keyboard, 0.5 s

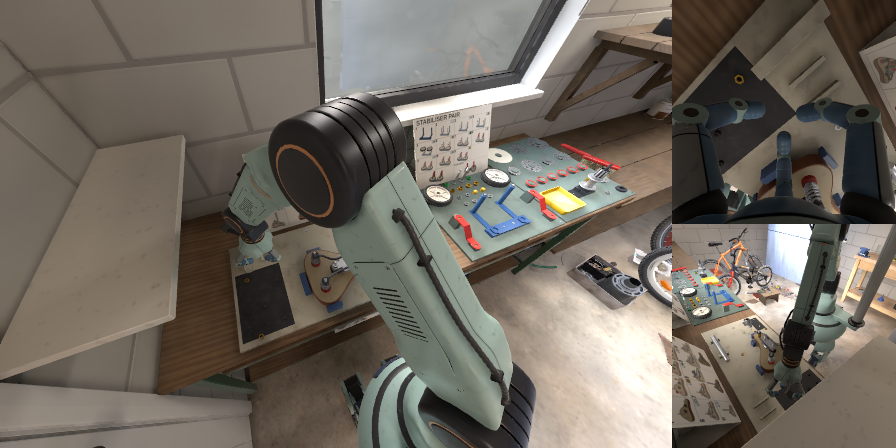R -240 616 373, -16 97 16, 75 2 66, 37, tips 0 -31 134, 20 12 133, -21 12 133. Base. Head -22 51. Camera 709, 0 77 63, 100 0 0

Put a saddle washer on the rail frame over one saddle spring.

> d31 f6 w31 k3 l3 x13 thumb 0 6 0 index -3 -1 0 middle 3 -2 1
